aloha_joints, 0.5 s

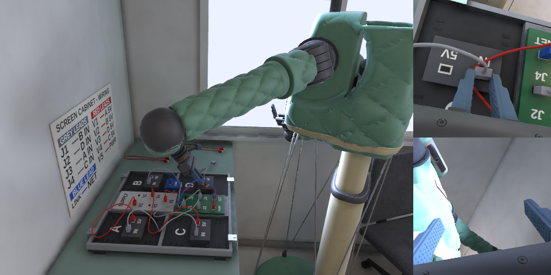R joints -45 29 -11 131 -8 76 58, 244 -188 1178, 20 47 86, 98 -15 -14, 110. L joints 68 62 -107 115 99 -69 -108, 461 290 940, -51 -24 -83, -43 90 1, 21. Torso joints 932. Base. Camera -108 1272 1664, 44 -80 -41, -87 -48 1
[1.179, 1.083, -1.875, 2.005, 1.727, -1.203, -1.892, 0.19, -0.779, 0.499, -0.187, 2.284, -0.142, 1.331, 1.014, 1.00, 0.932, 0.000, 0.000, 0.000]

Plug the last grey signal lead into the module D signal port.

[1.145, 1.058, -1.857, 1.925, 1.872, -1.254, -1.998, 0.00, -0.779, 0.499, -0.187, 2.284, -0.142, 1.331, 1.014, 1.00, 0.932, 0.000, 0.000, 0.000]
